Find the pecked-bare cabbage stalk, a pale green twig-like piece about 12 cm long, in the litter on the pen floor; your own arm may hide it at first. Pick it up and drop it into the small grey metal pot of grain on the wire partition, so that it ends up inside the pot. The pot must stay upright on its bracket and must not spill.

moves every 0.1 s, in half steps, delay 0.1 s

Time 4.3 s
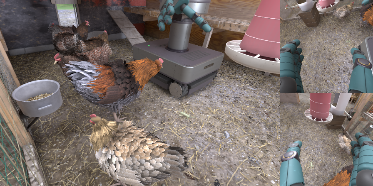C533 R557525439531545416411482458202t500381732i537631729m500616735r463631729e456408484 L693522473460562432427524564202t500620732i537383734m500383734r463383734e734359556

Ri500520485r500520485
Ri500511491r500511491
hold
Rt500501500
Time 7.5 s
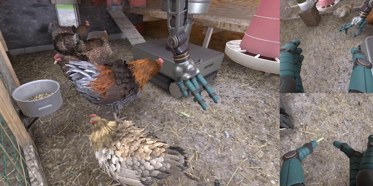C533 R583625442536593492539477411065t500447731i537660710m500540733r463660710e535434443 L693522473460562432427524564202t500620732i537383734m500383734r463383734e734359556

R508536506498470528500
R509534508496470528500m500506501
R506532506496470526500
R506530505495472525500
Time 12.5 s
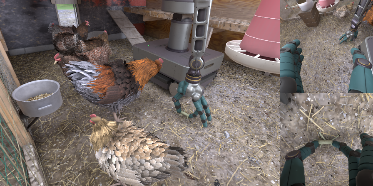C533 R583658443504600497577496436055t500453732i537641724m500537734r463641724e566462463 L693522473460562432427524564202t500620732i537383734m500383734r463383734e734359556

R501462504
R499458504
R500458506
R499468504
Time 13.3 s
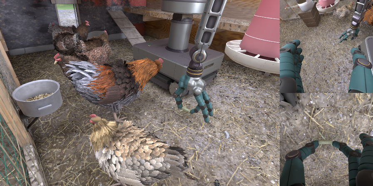C533 R583648443504600497577496436055t500453732i537638725m500537734r463638725e585451458 L693522473460561432427524564202t500620732i537383734m500383734r463383734e734359556

hold
hold
R499492503
hold
R501492502
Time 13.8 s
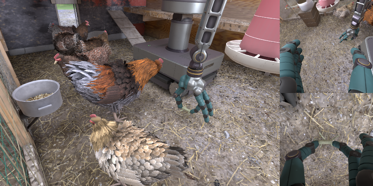C533 R583648443503600497577496436055t500453732i537638725m500537734r463638725e585451457 L693522473460561432427524564202t500620732i537383734m500383734r463383734e734359556

R501496504
hold
hold
R498474501500502500500e529482497
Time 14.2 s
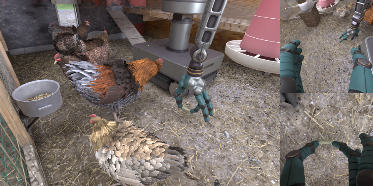C533 R583648443503600497577496436055t500453732i537638725m500537734r463638725e586450457 L693522473460561432427524564202t500620732i537383734m500383734r463383734e734359556

R496450499499506498500e556462493
R491428490496514495500e567446487
R479426488494522494500e547446481
R473428479491528492500
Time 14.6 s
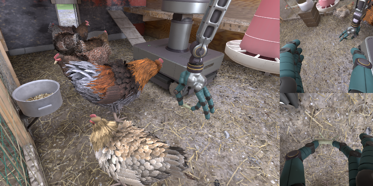C533 R582640442505600496574493433055t500453732i537638725m500537734r463638725e596444457 L693522473460561432427524564202t500620732i537383734m500383734r463383734e734359556

R466432473491532490500
R465438469488536489500
R462442466488538489500
R462448466488538489500
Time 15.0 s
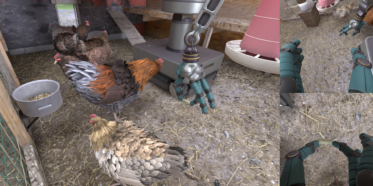C533 R576626437510599486557483420055t500453732i537638725m500537734r463638725e600434452 L693522473460561432427524564202t500620732i537383734m500383734r463383734e734359556

R460450464488536489500e468474472
R458452465488536487500e464478473
R455450464488536487500e460478473
R455452462488536487500
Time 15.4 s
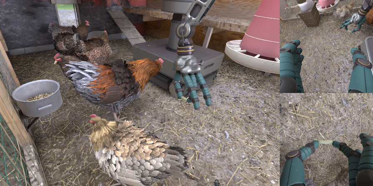C533 R569617429513596475533472410055t500453732i537638725m500537734r463638725e595428447 L693522473460561432427524564202t500620732i537383734m500383734r463383734e734359556

R454450460486536488500
R450452459486538488500
R449450457486538488500
R447450458486536488500e447476477
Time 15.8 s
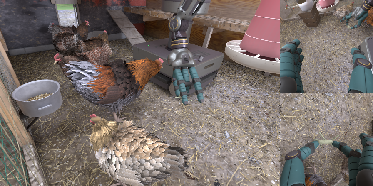C533 R560607421513592463506462408055t500453732i537638725m500537734r463638725e586423441 L693522473460561432427524564202t500620732i537383734m500383734r463383734e734359556

R445448458486536488500e452476479
R443448457486536488500
R441448458486536488500
R436446457486536488500
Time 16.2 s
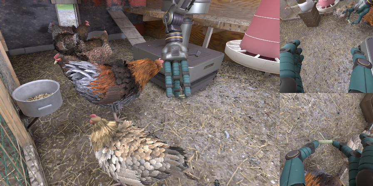C533 R549597412509587452479454414055t500453732i537638725m500537734r463638725e576418437 L693522473460561432427524564202t500620732i537383734m500383734r463383734e734359556

R434446458486536488500
R430446457486536488500e445472486
R428444458486536488500
R424442459486536488500
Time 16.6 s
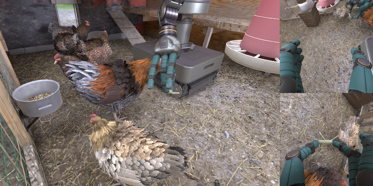C533 R536587403502582442455449427055t500453732i537638725m500537734r463638725e564411433 L693522473460561432427524564202t500620732i537383734m500383734r463383734e734359556

R421442462486536490500
R417444463486534490500
R413442464486534488500e437466494
R408444468488536487500
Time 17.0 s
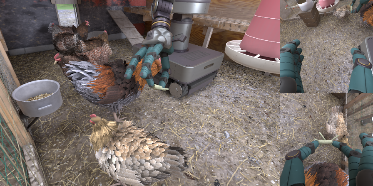C533 R520576395493576436434448446055t500453732i537638725m500537734r463638725e552403430 L693522473460561432427524564202t500620732i537383734m500383734r463383734e734359556

R407444470488536487500
R401446472488536487500
R397448478488536487500
R394452483488536487500e433470508
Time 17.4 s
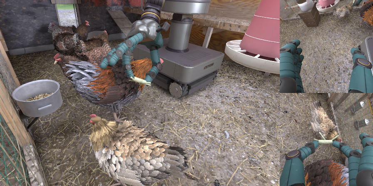C533 R501566389482572433418451469055t500453732i537638725m500537734r463638725e538395430 L693522473460561432427524564202t500620732i537383734m500383734r463383734e734359556

R393454487488534487500e432468511
R391458492490534487500e429470514
R389462499490534487500e426474519
R389466505489534485500e431476520
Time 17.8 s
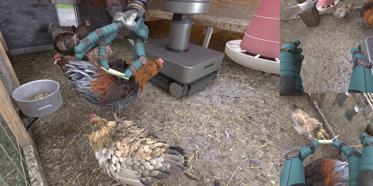C533 R479557385472569433409458495055t500453732i537638725m500537734r463638725e523388432 L693522473460562432427524564202t500620732i537383734m500383734r463383734e734359556

R388470510489536485500e426482525
R388482516491536484500e427490527
R386476517489534485500e428486531
R391490526491534484500
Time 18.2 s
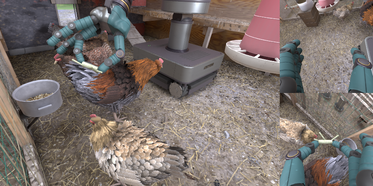C533 R456552387463568437407469521055t500453732i537638725m500537734r463638725e508383437 L693521472460561432427524564202t500620732i537383735m500383735r463383735e734359556

R389488528491536484500
R396498535492536482500
R394498537490534482500
R403502537491532484500
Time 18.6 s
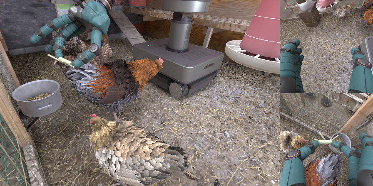C533 R433551392456569443413483546055t500453732i537638725m500537734r463638725e493382444 L693522473460561432427524564202t500620732i537383735m500383735r463383735e734360556

R410502534491530486500
R426504531494526487500e462512526
R436504530495522489500
R451504524496516493500
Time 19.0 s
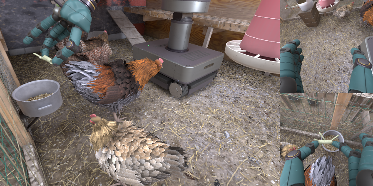C533 R415552399452571448423495564055t500453732i537638725m500537734r463638725e481382452 L693522473460561432427524564202t500620732i537383735m500383735r463383735e734359556

R462498518496512495500
R482500510
R495498504500502500500
hold
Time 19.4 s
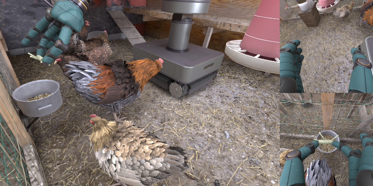C533 R407554402451572451429500571055t500453732i537638725m500537734r463638725e477384455 L693522473460562432427524564202t500620732i537383735m500383735r463383735e734359556

hold
hold
R491506497501502497500
R480518489505502494500
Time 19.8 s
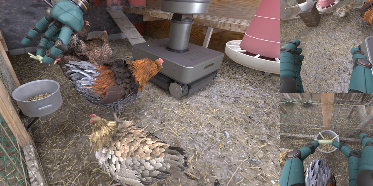C533 R407554402451572451430500571055t500453732i537638725m500537734r463638725e477384455 L693522473460562432427524564202t500620732i537383735m500383735r463383735e734359556

R470532484506502492500
R467542481507500489500
R467554481512498486500
R468558477514496485500
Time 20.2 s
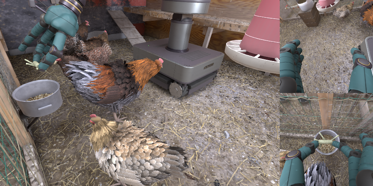C533 R402561399454576455431500572055t500453732i537638725m500537734r463638725e475390458 L693522473460562432427524564202t500620732i537383735m500383735r463383735e734359556

R473560479514498485500
R482560483513500488500
R490552488508500493500
R496544495505500496500
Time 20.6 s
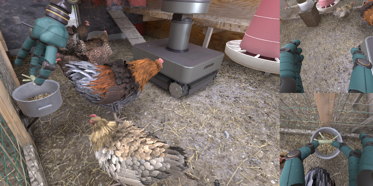C533 R397574395462585463430500571055t500453732i537638725m500537734r463638725e471404464 L693522473460562432427524564202t500620732i537383735m500383735r463383735e734359556

R498532501
R500524500
hold
hold
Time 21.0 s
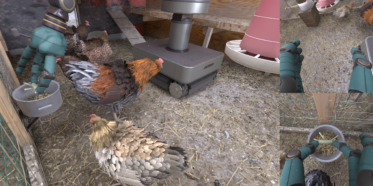C533 R396582394464587466430500571055t500453732i537638725m500537734r463638725e472414467 L693522473460562432427524564202t500620732i537383735m500383735r463383735e734359556

R500494500
hold
hold
hold
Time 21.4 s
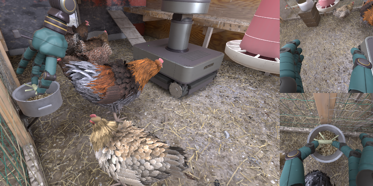C533 R396583394464586465430500571055t500453732i537638725m500537734r463638725e472415467 L693522473460562432427524564202t500620732i537383735m500383735r463383735e734359556

Rm500497499
Rt500501500m500499500
Rt500499500m500501500
Rt500498500m500501500
Rt500497500m500502500
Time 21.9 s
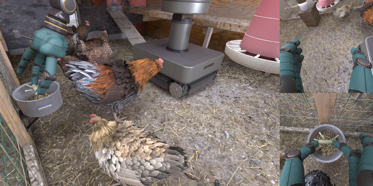C533 R396583394464586465430500571057t500453732i537638725m500538735r463638725e472415467 L693522473460562432427524564202t500620732i537383735m500383735r463383735e734359556

Rt500497500m500502500
Rt500494500i500509494m500510500r500509494
Rt500494500i500516490m500511500r500516490
Rt500497500i500520486r500520486
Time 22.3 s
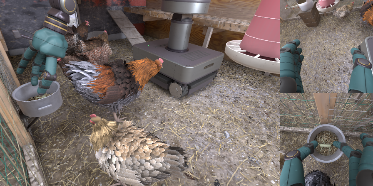C533 R396583394464586465430500571066t500449732i537642722m500543735r463642722e472415467 L693522473460562432427524564202t500620732i537383735m500383735r463383735e734359556

Ri500516488r500516488
R501492502t500501500i500510492r500510492
R501478502i500506495r500506495
R501462502
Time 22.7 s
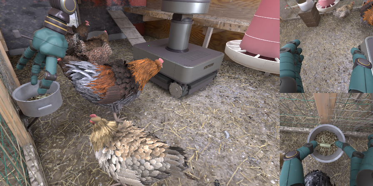C533 R396583394464586465430500571074t500447732i537662709m500550735r463662709e472415467 L693522473460562432427524564202t500620732i537383735m500383735r463383735e734359556

R505442503i500502499r500502499
R511432509
R520424517
R526424523
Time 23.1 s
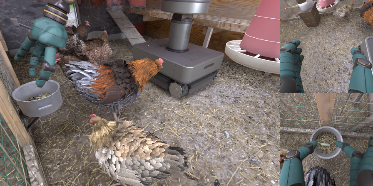C533 R397572395463586464430500571074t500447732i537664706m500550735r463664706e471403464 L693522473460561432427524564202t500620732i537383735m500383735r463383735e734360556

R532432528
R531444526e509432482
R528458523e510448486
R520468517e506466492
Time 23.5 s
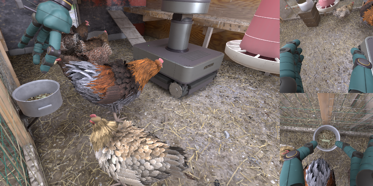C533 R404560400463586464430500571074t500447732i537664707m500550735r463664707e471385460 L693522473460561432427524564202t500620732i537383735m500383735r463383735e734360556

R510482512e503482497
Re502494499
hold
hold
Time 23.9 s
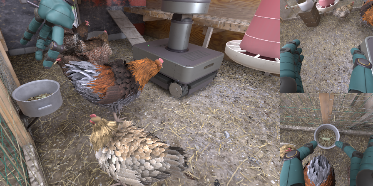C533 R406557402464586465430500571074t500447732i537664707m500550735r463664707e472379459 L693522473460562432427524564202t500620732i537383735m500383735r463383735e734360556

hold
hold
hold
hold
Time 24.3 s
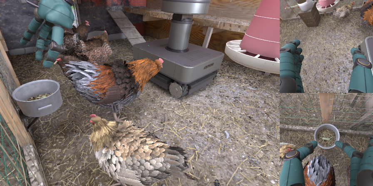C533 R405557402464586465430500571074t500447732i537664707m500550735r463664707e472379459 L693522473460562432427524564202t500620732i537383735m500383735r463383735e734359556

R501496502
hold
hold
hold
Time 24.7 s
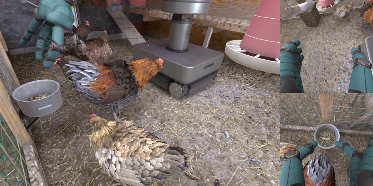C533 R405557402464586465430500571074t500447732i537664707m500550735r463664707e472379459 L693522473460562432427524564202t500620732i537383735m500383735r463383735e734359556

hold
hold
hold
hold
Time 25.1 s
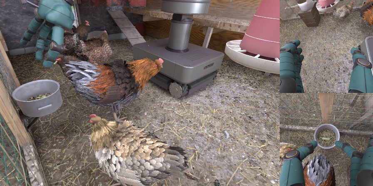C533 R405557402464586465430500571074t500447732i537664707m500550735r463664707e472379459 L693522473460562432427524564202t500620732i537383735m500383735r463383735e734359556

done
